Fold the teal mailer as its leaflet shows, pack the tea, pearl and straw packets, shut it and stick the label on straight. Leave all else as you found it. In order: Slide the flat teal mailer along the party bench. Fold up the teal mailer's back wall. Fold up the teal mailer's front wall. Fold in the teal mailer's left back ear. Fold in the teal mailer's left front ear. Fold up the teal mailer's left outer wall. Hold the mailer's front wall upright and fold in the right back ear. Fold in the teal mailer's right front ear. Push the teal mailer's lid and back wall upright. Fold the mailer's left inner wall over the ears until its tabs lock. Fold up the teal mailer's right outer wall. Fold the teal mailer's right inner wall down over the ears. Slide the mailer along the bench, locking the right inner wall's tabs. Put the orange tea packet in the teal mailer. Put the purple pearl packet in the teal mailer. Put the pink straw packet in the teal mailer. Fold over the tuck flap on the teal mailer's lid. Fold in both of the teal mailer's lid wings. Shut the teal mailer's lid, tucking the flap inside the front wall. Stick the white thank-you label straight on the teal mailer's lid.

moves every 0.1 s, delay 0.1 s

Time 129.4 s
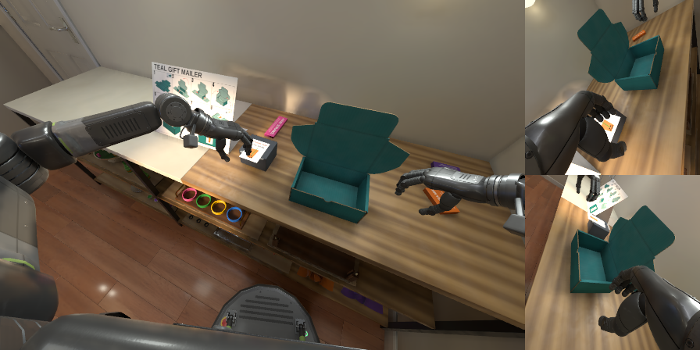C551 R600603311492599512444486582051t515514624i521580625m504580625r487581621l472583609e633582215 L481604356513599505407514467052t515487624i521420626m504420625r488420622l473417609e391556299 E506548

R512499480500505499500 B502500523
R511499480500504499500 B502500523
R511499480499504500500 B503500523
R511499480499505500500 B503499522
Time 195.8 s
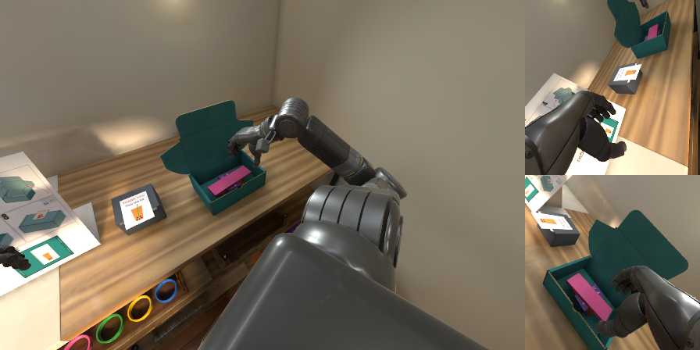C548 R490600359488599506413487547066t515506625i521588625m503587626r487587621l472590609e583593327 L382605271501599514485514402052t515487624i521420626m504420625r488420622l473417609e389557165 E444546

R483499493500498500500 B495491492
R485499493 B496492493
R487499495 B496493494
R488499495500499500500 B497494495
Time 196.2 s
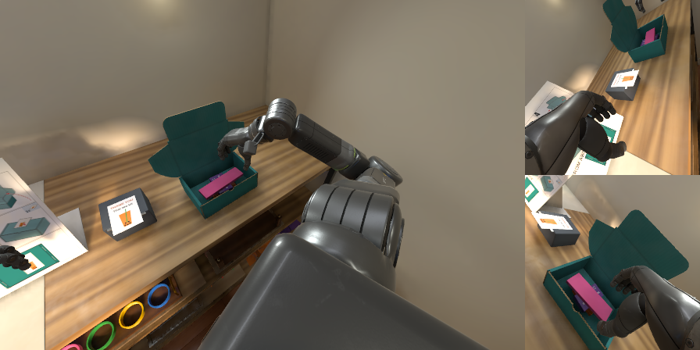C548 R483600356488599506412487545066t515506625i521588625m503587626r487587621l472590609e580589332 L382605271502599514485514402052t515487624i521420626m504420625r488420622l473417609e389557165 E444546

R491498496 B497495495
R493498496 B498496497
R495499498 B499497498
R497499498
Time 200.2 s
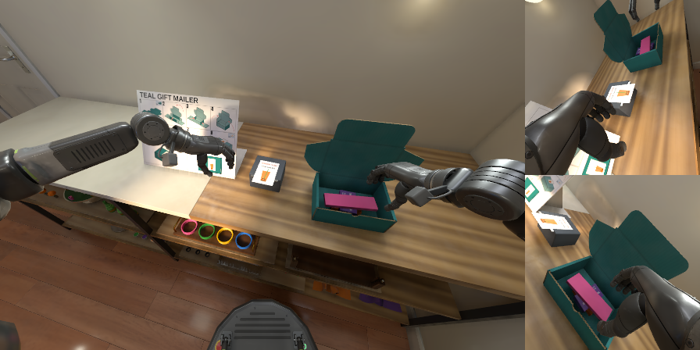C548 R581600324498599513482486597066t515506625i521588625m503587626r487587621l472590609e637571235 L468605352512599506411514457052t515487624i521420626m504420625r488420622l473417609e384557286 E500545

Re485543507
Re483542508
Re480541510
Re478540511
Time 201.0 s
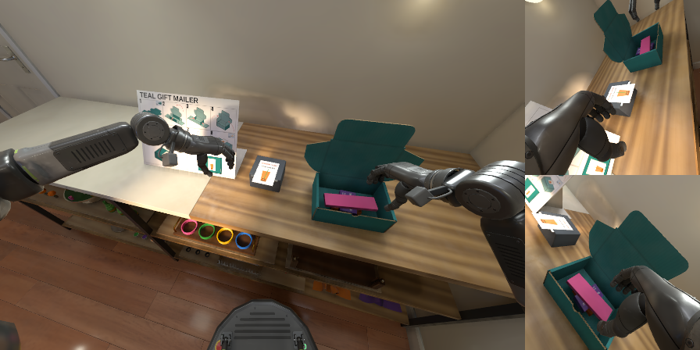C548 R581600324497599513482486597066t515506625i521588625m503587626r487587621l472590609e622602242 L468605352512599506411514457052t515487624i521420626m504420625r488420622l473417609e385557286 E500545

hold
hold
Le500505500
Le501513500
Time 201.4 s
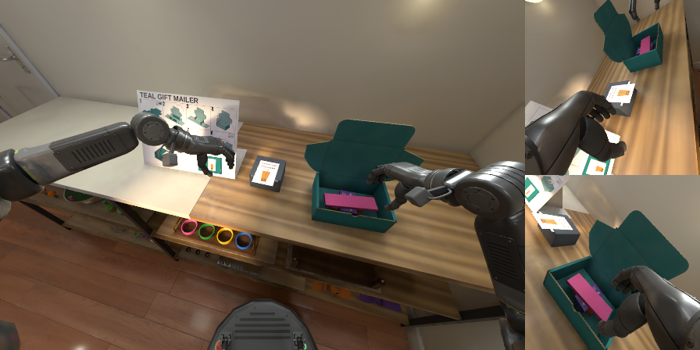C548 R581600324498599513482486597066t515506625i521588625m503587626r487587621l472590609e619606244 L468605352512599506411514457052t515487624i521420626m504420625r488420622l473417609e385557286 E500545

Le501522498
Le503524499
Le504525499
Le505525499
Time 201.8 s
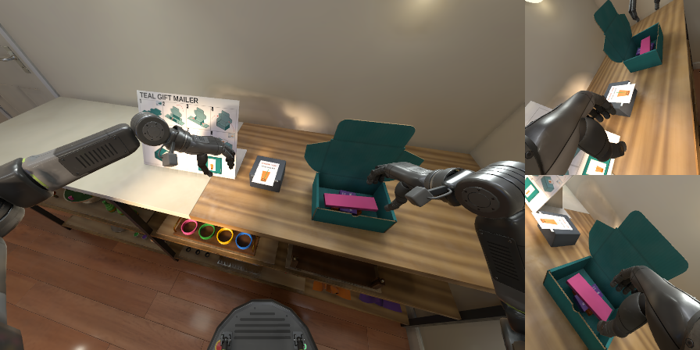C548 R581600324498599513482486597066t515506625i521588625m503587626r487587621l472590609e619606244 L468605352512599506411514457052t515487624i521420626m504420625r488420622l473417609e385564286 E500545

Le506525499
Le508526499
Le509526499
Le511526500
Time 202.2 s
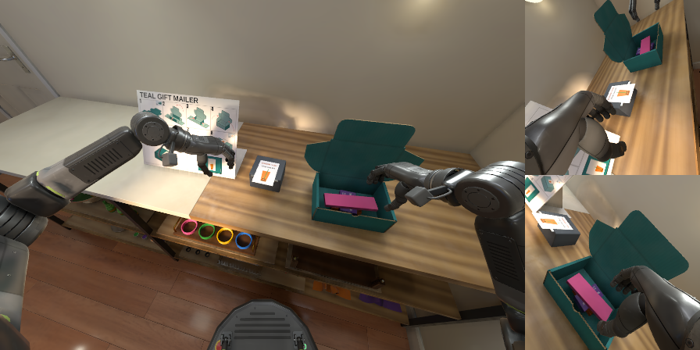C548 R581600324498599513482486597066t515506625i521588625m503587626r487587621l472590609e619606244 L468605352512599506411514457052t515487624i521420626m504420625r488420622l473417609e387574285 E500545

Le510522500
hold
hold
hold
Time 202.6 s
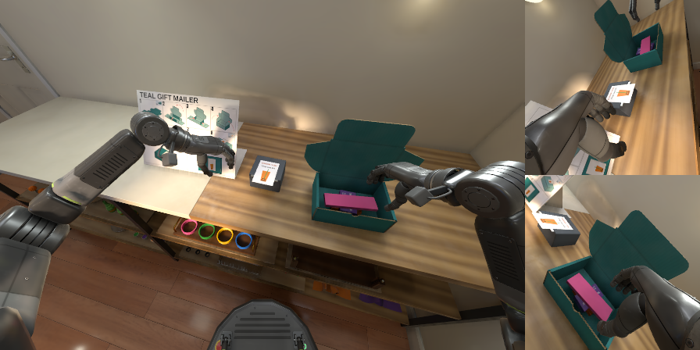C548 R581600324498599513482486597066t515506625i521588625m503587626r487587621l472590609e619606244 L468605352513599506411514457052t515487624i521420626m504420625r488420622l473417609e391583285 E500545

B500499499
B498492494
B494480484
B489465473
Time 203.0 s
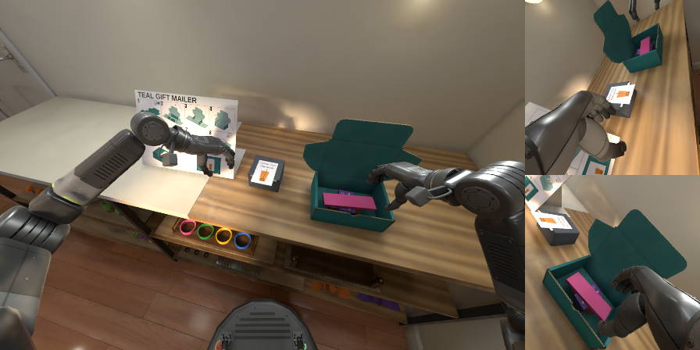C548 R582600324498599513482487597066t515506625i521588625m503587626r487587621l472590609e620606244 L469605352513599506411514457052t515487624i521420626m504420625r488420622l473417609e391582284 E500545

B485453464
B483447459
B483445457
B484449460
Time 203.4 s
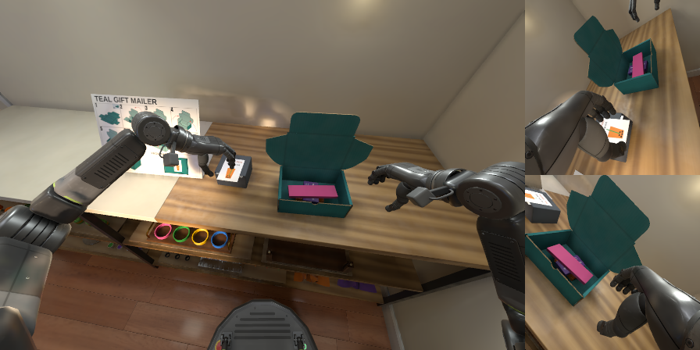C548 R582600324498599513482487597066t515506625i521588625m503587626r487587621l472590609e616606246 L469605352512599506411514457052t515487624i521420626m504420625r488420622l473417609e387582284 E500545

B487457466
B490469475
B495484487
hold
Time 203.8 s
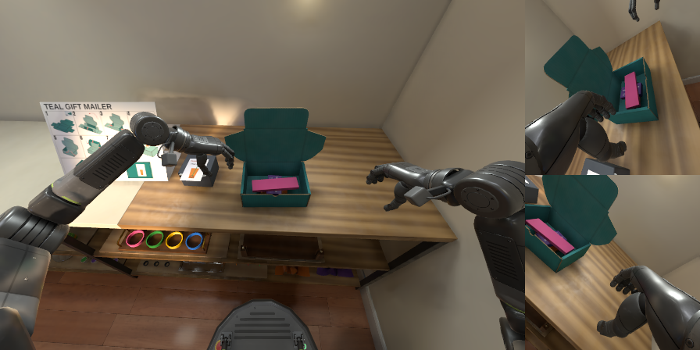C548 R580600324497599514482486597066t515506625i521588625m503587626r487587621l472590609e616606245 L467605352512599507411513457052t515487624i521420626m504420625r488420622l473417609e387582285 E500545

hold
hold
hold
hold
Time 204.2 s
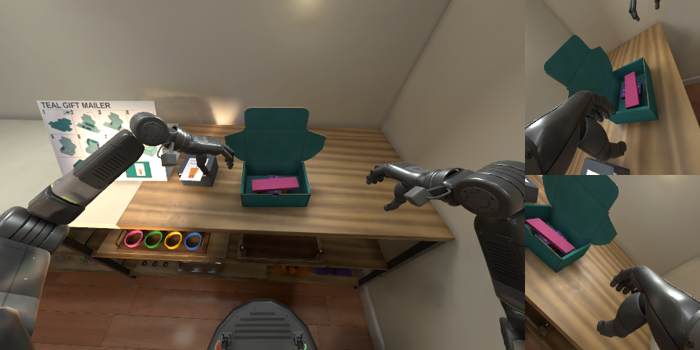C548 R582600324498599513482486597066t515506625i521588625m503587626r487587621l472590609e620606244 L468605352513599506411514457052t515487624i521420626m504420625r488420622l473417609e392582285 E500545

hold
hold
hold
R498499501500499500500t500499500i500501500m501501500r500501501 L500498500500499500500t500499500i500501500m500501500r500501500l500501500
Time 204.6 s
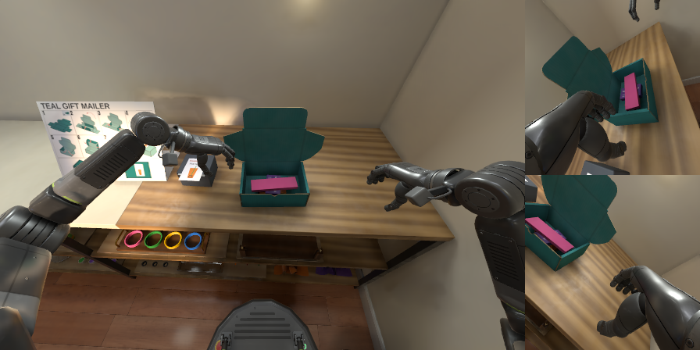C548 R581600324498599513482486597066t515506625i521588625m503587626r487587621l472590609e619606244 L468605352512599506411514457052t515487624i521420626m504420625r488420622l473417609e391582285 E500545

R494500505500492499500t500494500i500506500m501507500r500507501l500505498 L506489502502493498500t500495500i500505500m500505500r500505500l500505500
R490502511499485499500t500488500i500511501m500512500r500512500l500510496 L513478504504486497500l500505500
R487503514499481498500t500484499i500515500m500516500r500513500l500512494 L516472505505482496500t500495500i500505500m500505500r500505500l500505500
R487503514499480499500t501488498i500511498m500513499r500513500l500509495 L517472505505482496500t500496500i500503500m500503500l500503500
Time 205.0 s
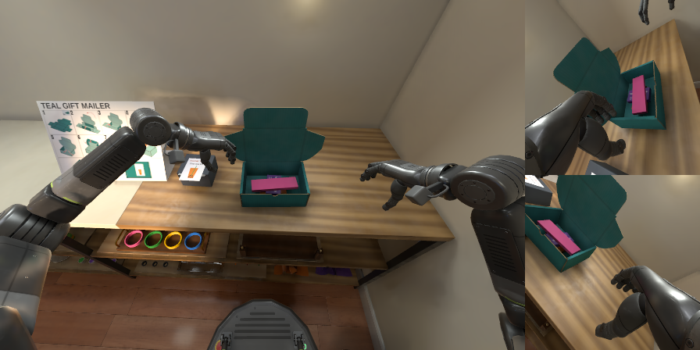C548 R579601327497599512469488594084t515497625i521597626m504596626r487597622l472597606e620605246 L472599353514598511417518447044t515483624i521424626m504424625r488424622l473422609e391582286 E500545

R486503514499480499500r500507500 L517472505505482496500t500491499i500506499m500503499
R487503514499481499500i500503499r500504500l499504498 L517472505505482497500t500499500i500501500m500501500
R486502514499480498500t500499500 L518473505505481496500t500493499i500504499m500503499
R486502514499480498500 L517473505505481496500t500503500i500498500m500500501
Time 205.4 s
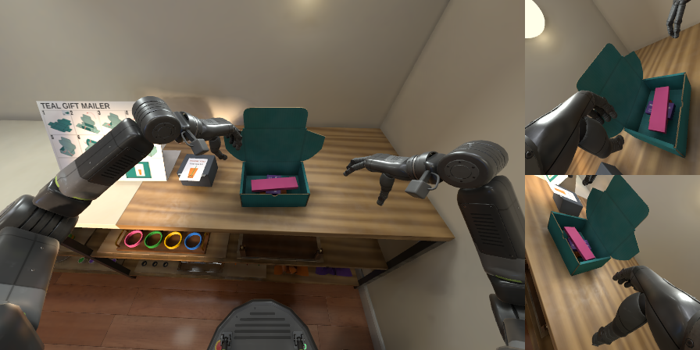C548 R573603333496600509444490582096t515489623i521606624m504606625r487607622l472602603e620602253 L479588356514597522434526429034t515477624i521428625m504427625r488426622l473424609e394580290 E500545

R486503514499480499500 L517473505504482496500
R486503514499481499500e488499525 L517471504504482496500t500504501
R486503514499481499500e487499526 L517472504505482496500
R486502514499480498500e486497527 L518472504505482497500m500500499
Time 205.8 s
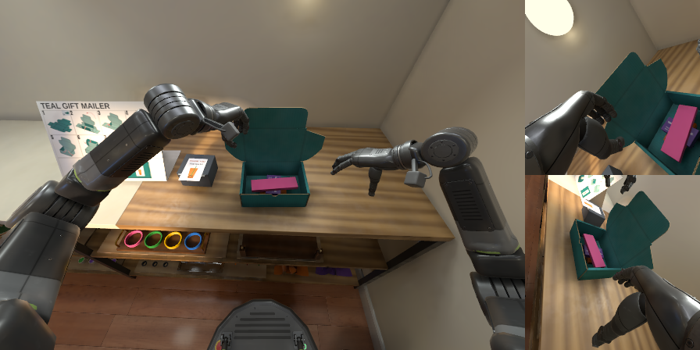C548 R568604339496600506423493563096t515488623i521606624m504606625r487607622l472604602e617601263 L486577359513594531456534417037t515479624i521427625m504427626r488426622l473424609e402578297 E500545

R486503514499480498500 L517473505505482497500
R486502514499480498500 L518472507504482497500
R486503513499481499500 L522476514501483498500
R486502513499481499500 L527480522497486499500
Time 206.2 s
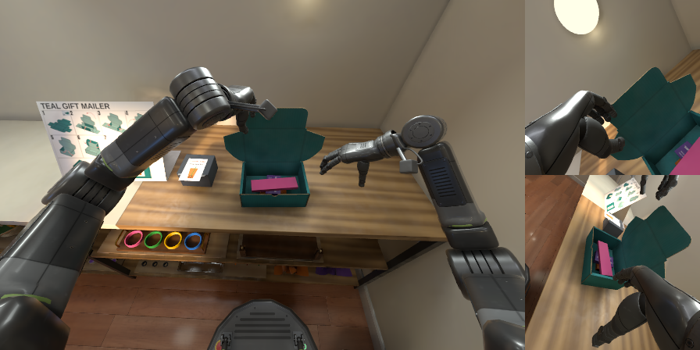C548 R562606345498600503408497539096t515488623i521606624m504606625r487607622l472604602e611599274 L493567362508592539480540411037t515480625i521427625m504427625r488426622l473424609e415573305 E500545

R486502514499481498500 L532485531492488500500
R486502514499480498500 L534488536490490501500
R486504513499481499500 L527497534491493501500
R487506511499483499500 L517507527495495501500
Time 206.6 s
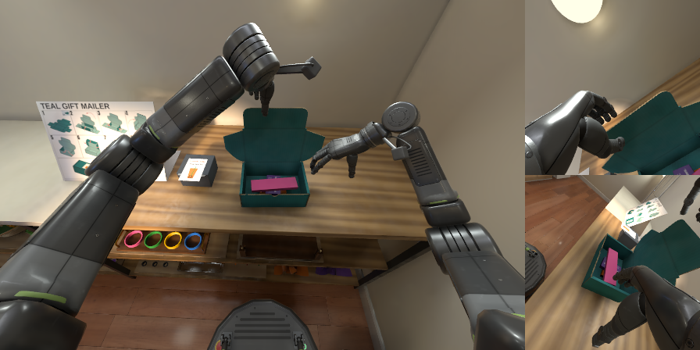C548 R557608350499600501401499513096t515488623i521606624m504606625r487607622l472604602e603595285 L506562374502596529495529405037t515480625i521427625m504427625r488426622l473424609e436563312 E500545

R491513506500490499500 L506516517498498500500
R496520502 L500520507e499509499
R499524498 L498523501
R499521499500500500500 L500520498
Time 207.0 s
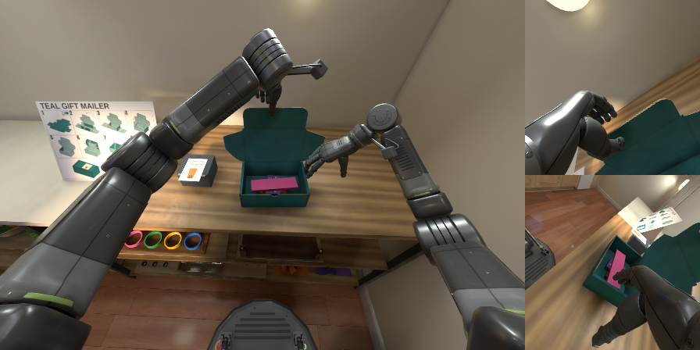C548 R554614353500600500400500501096t515488623i521606624m504607625r487607622l472604602e599594289 L509568380501597526497526403037t515480625i521427625m504427625r488426622l473424609e444562313 E500545

R500517499 L500513498
R499512500 L499505499
R499506499
hold
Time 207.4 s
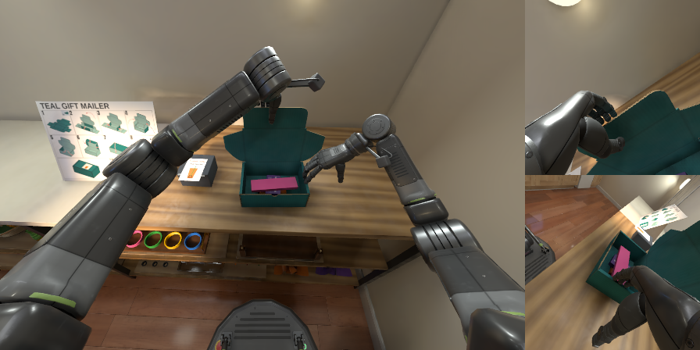C548 R554620353499600500400499500096t515488623i521606624m504607624r487607622l472604602e598597287 L509573380501596526497526404037t515480625i521427625m504427625r488426622l473424609e442566312 E500545

hold
Rm500499501
hold
Ri500499500
Rm499499501
Rm499499502 L498498500
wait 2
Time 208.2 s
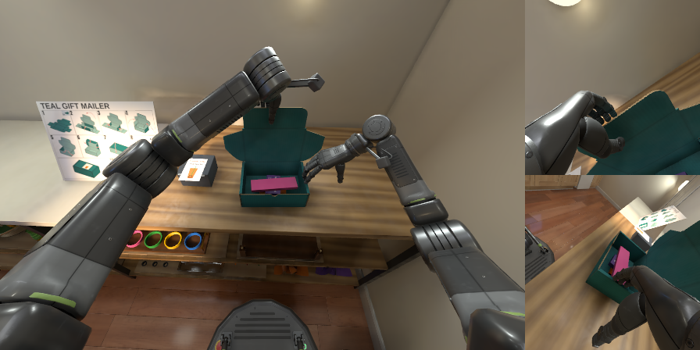C548 R554620353498600500400498500096t515488623i521606624m504607625r487607622l472604602e598598287 L509573381501596526497526404037t515480625i521427625m504427625r488426622l473424609e442566313 E500545

hold
Lt500494499i500504500m500504500r500505500l500505500
Ri500501500
Rm500498500 Lt500495500i500504500m500504500r500505500l500505500
Lt500497500i500504500m500504500r500505500l500505500
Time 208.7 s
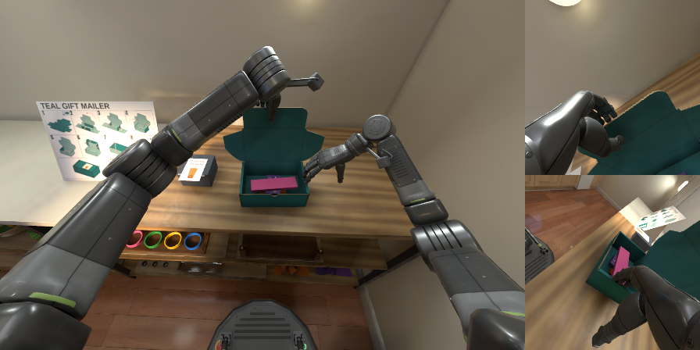C548 R554620353498600500400498500096t515488623i521606624m504607626r487607622l472604602e598598287 L509573381501596526497526404030t515476624i521430625m504430625r488430622l473428609e442566313 E500545

Lt500497500i500504500m500504500r499505500l500505500
Lt500497500i500504500m500504500r499505500l500505500
Lt500497500i500504500m500504500r500505500l500505500
Lt500497500i500504500m500504500r500506500l500505500
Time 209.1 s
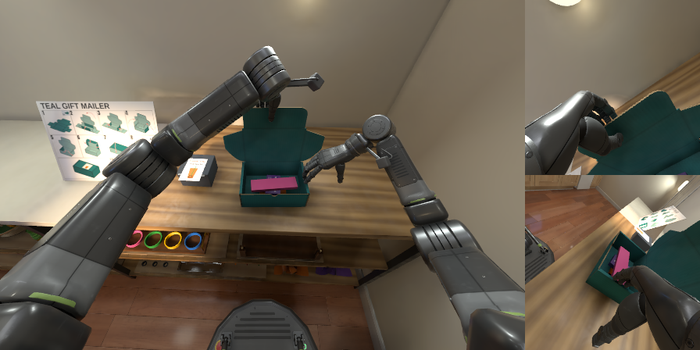C548 R554620353498600500400498500096t515488623i521606624m504607625r487607622l472604602e598598287 L509573381501596526497526404022t515472624i521434625m504435625r487436622l473433609e442566313 E500545

Lt500496500i500504500m500504500r500506500l500505500
Rm500498501 Li500504500m500504500r500506500l500505500
Lt500496500i500504500m500504500r500506500l500505500
Lt500496500i500504500m500504500r500506500l500505500
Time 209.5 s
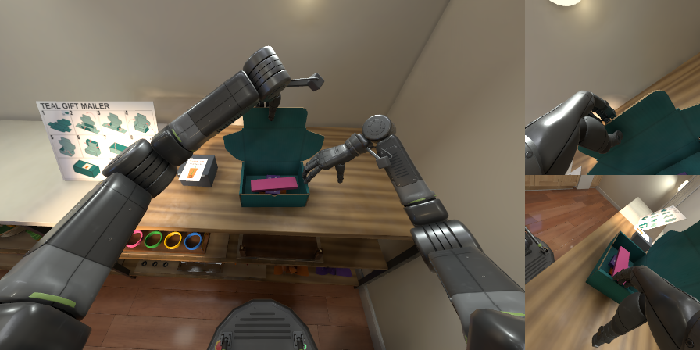C548 R554620353498600500400498500096t515488623i521606624m504607625r487607622l472604602e598598287 L509573381501596526497526404013t515468624i521439625m504440625r487443622l473440609e442566313 E500545

Lt500496500i500504500m500504500l500505500
Lt500495500i500505500m500504500l500504500
Lt500499500i500505500m500504500
Lt499500500i500505500m500505500l500501500
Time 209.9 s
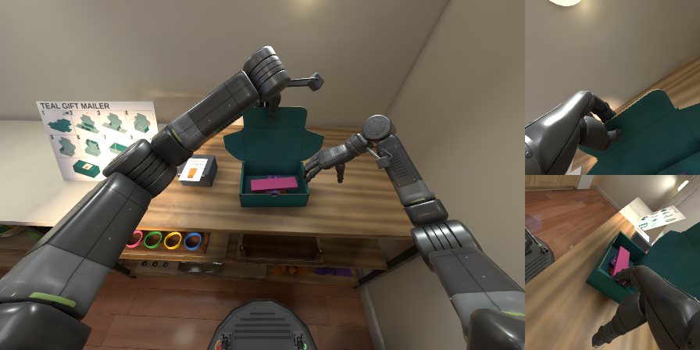C548 R554620353498600500400498500096t515488623i521606624m504607625r487607622l472604602e598598287 L509573381501596526497526404005t515465625i521444625m504445625r487448622l473446609e442566313 E500545

Lt500494498i500502499m500500499r500502499
Lt501484494i499505497m500501498
Lt502475490i499509495m500503497l500502499
Lt503475490i499511495m500504498r501504498
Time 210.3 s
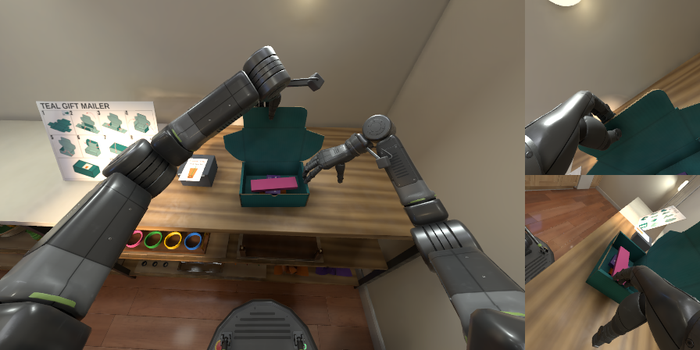C548 R554620353498600500400498500096t515488623i521606624m504607625r487607622l472604602e598598287 L509573381501597526497526404001t515463624i521448625m504447624r487449622l472446610e442566313 E500545

L499499497504499500500r501505498l501503499
L499499493511499500500
L499500489517499499500
L498501488519500499500
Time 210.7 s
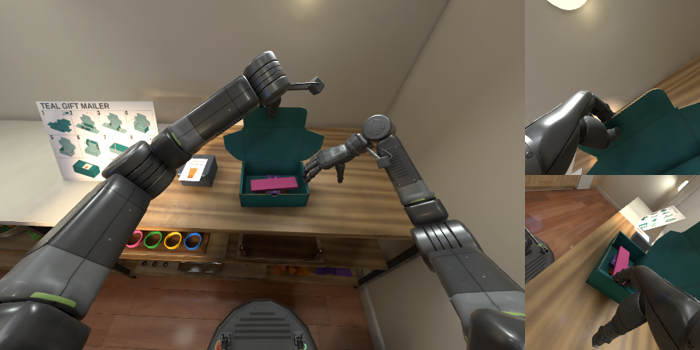C548 R554620353498600500400498500096t515488623i521606624m504607625r487607622l472604602e598598287 L509573380500595532497532405000t515461624i521448624m504448624r487448622l472445609e441567312 E500545

Rm501498501 L499501488520500499500r501506498
L499502489519499499500e486514495
L499504489519499499500
L499506491519499499500
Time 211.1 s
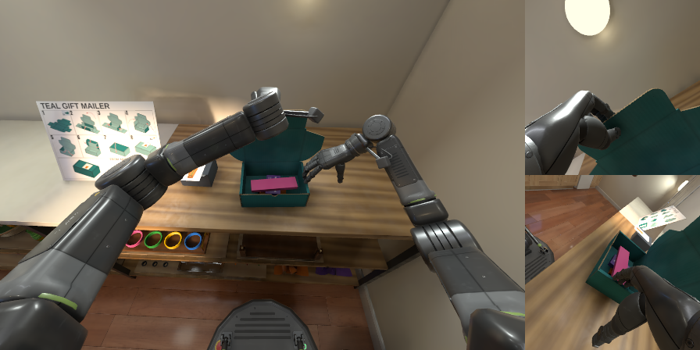C548 R554620353498600501400498500096t515488623i521606624m504606625r487607622l472604602e598598287 L509573376501583556497556417000t515462624i521448625m504448624r487449622l472444610e435574310 E500545

L499509493520499499500
L499513495519499499500
L499517498519499499500
L499522500519499499500e496519491
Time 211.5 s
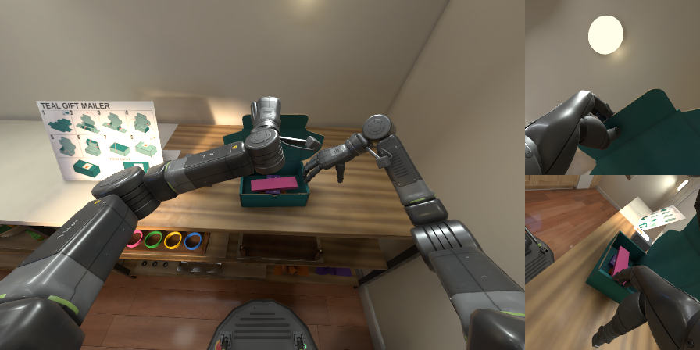C548 R554620353498600501400498501096t515488623i521606624m504607625r487607622l472604602e598598287 L509574374502565576498576435000t515461624i521448625m504447624r487448623l472444610e431580308 E500545

L499526504519499499500t502479491m501505498r502507497
L499526507518499499500
R500502499m501498501 L499527509518500499500
L499526510518500499500r502508496
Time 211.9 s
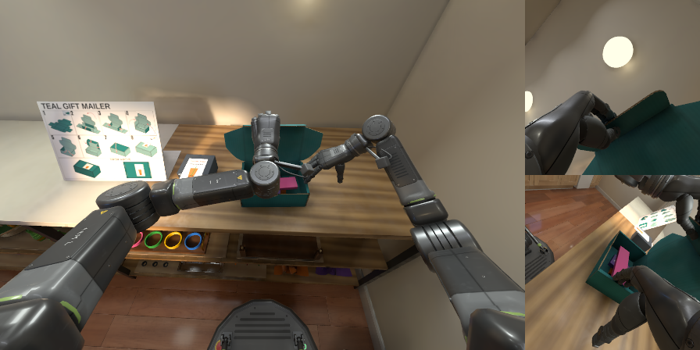C548 R554621353498600501400498501096t515488623i521606624m504606625r487607622l472604602e598598288 L509581376502542591498591458000t515460624i521448625m505447624r487448623l473448609e429588305 E500545

L499525510518500499500
L499524510518500499500e515512497
L499520508515500499500r501506497
L500512505
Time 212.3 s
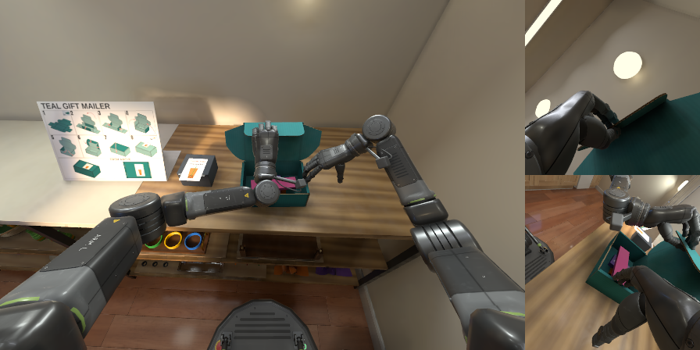C548 R554620353498600501400498501096t515488623i521606624m504606625r487607622l472604602e598598287 L509589379502517599499599483000t515461624i521448625m505447624r488449622l473448609e433594302 E500545

hold
hold
hold
L499505500t501489496i499506498m500503499r500503499
L499505499t499500500i500501500m500501500r500501500
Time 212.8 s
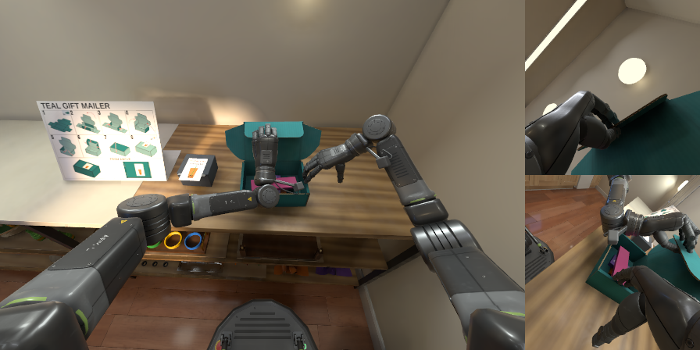C548 R554620353498600501400498501096t515488623i521606624m504606625r487607622l472604602e599598287 L509590380502508600499600492000t515461624i521448625m505447624r488448622l473448609e435594302 E500545

L499504498t500501500i500499500m500499500r500499500l500499500
L499503496t500501500i500499500m500499500r501499499l500498500
L499503486t500501499i500499499m500498499r501498499l500497500
Rm500498500 L500503474t500502499i500498499m500498499r500498499l500496500
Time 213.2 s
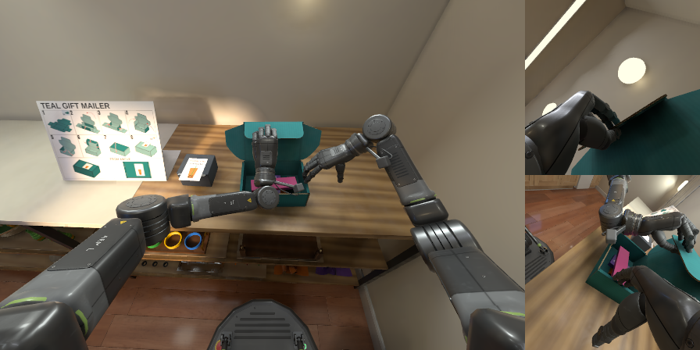C548 R554620353498600501400498501096t515488623i521606624m504606625r487607622l472604602e598598287 L509591379503509600499600491003t515463624i521445625m505445625r488446623l473448609e435595302 E500545

L500503466t500509500i500491499m500491500r500492499l499492500
L499503465t500516500i500484499m500487500r500486499l498484501e492507494
L499503466t500518501i499478499m499480500r500480499l499483501e494506494
R500499499 L497502467499500500500t500517500i499475498m499477499r501478498l500479501e492506493
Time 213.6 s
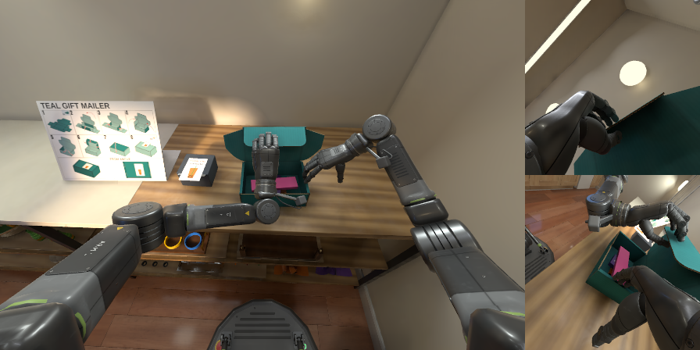C548 R554620353498600500400498501096t515488623i521606624m504606625r487607622l472604602e599597287 L509592367503510599500600490021t515471624i521435625m505435625r488436622l473438609e431598299 E500545

R500490499 L487503469495503500500t500517500i500483500m499476498r501475497l500479500e477503491
R501481498500501499500 L475504473491507501500t500517500i500487501m500479499r500477498l499480497
R505478497501505503500 L464504477488510501500t500518500i500489502m500486501r499486501l500485495
R510483496502509507500m500501500 L460504480486511502500t500517500i500489501m500489502r499489502l501487494
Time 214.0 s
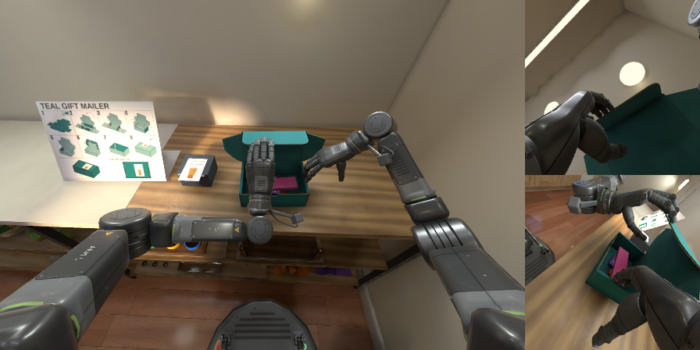C548 R555617353499600500400499501096t515488623i521606624m504605625r487607622l472604602e598596288 L504594354507517598498599484071t515493624i521409624m504406623r489406619l472410609e422599295 E500545

R515489496502513510500 L456504492486510505500t500513499i500491500m500492502r499495502l500490495e440473482
R518492496502514511500 L454504506488508508500i500493499r500496501l500495498e443464482
R519493496502515512500m500501500 L450505517489506510500i500497499m500499500r500497500l500498499e448460480
R518493495503515513500 L449506521489505511500r500498500l500499499e454461477
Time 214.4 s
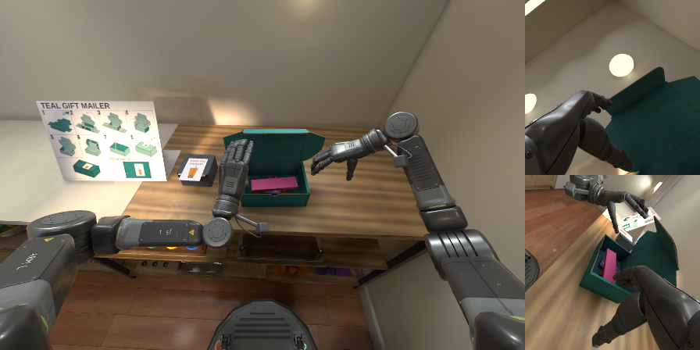C548 R560612352487599504402487516096t515488623i521606624m504606625r487607622l472604602e604599282 L488596351519535592488593466096t515511623i521396625m504393626r488395621l472396603e399590288 E500545

R518493495503515512500 L449506522489504511500e460463476
R517494496503515512500 L449505521489504511500e465465474
R515497502506515509500 L448505522489505511500e471468474
R511501508509514506500 L450505522489505511500e477471476
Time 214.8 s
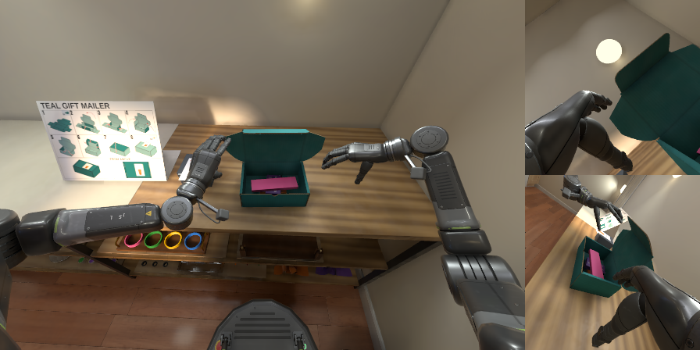C548 R567609351472595512412469536096t515488623i521606624m504606625r487607622l472604602e609603271 L468600360518552584472584454096t515512623i521394624m504394625r488393621l473398604e382574278 E500545

R509503512511514504500 L450506522489505511500e483475480
R508504514512515504500 L453505521490504511500e488478485
R508505514512515503500 L469504513493503507500
R508504514512515503500
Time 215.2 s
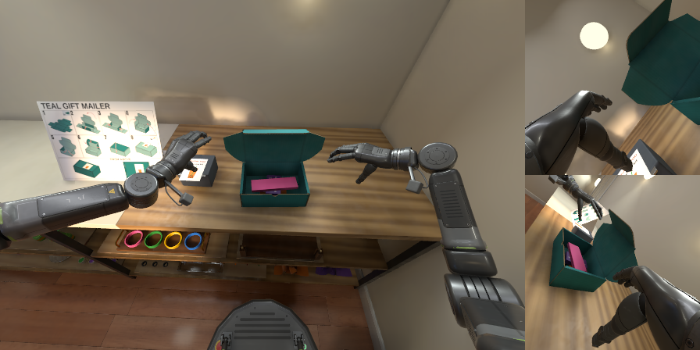C548 R571611356469590532423457547096t515488623i521606624m504606625r487607622l472604602e609609263 L448603369514566574457571444096t515512623i521394624m504394625r488393621l473399604e374564270 E500545

R508504514512515503500 L500500499
R508505515512515503500
R508505515513516503500
R508505515513516503500
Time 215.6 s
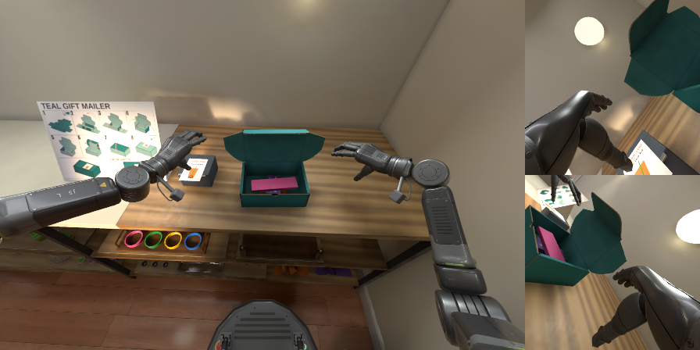C548 R575612363474581552436445554096t515488623i521606624m504606625r487607622l472604602e604616257 L444604370513568572454568443096t515512623i521394624m504394625r488393621l473399604e374563269 E500545

R508504515512515503500
R507504514511514502500
R505503508507509501500
R502501503503504501500
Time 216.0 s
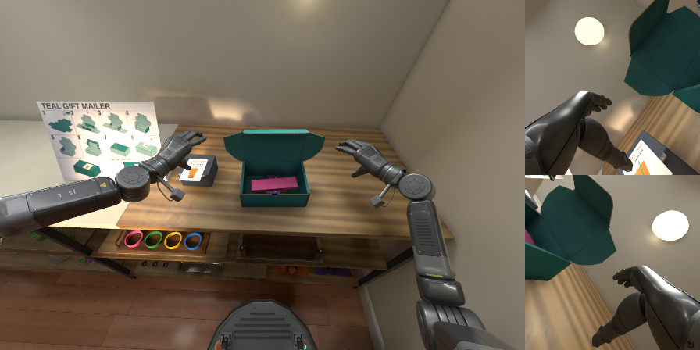C548 R578614370484570569451434556096t515488623i521606624m504606625r487607622l472604602e596623253 L444604370513568572454568443096t515512623i521394624m504394625r488393621l473399604e374563269 E500545

hold
hold
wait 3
R501499499 L501500500
hold
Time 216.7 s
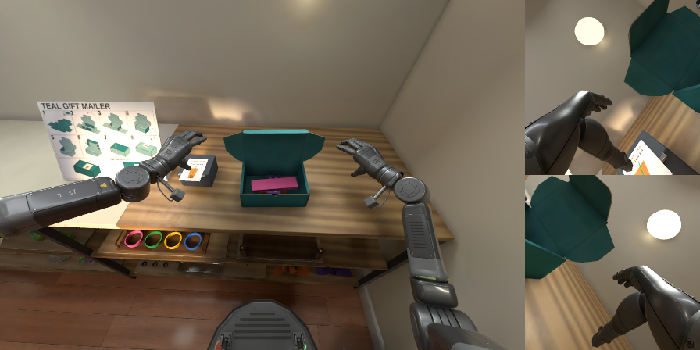C548 R579614371486568572453432556096t515488623i521606624m504606625r487607622l472604602e594624253 L445604370513568572454568443096t515512623i521394624m504394625r488393621l473399604e374563269 E500545

R501500499
hold
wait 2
Lt503484502
Lt504475503
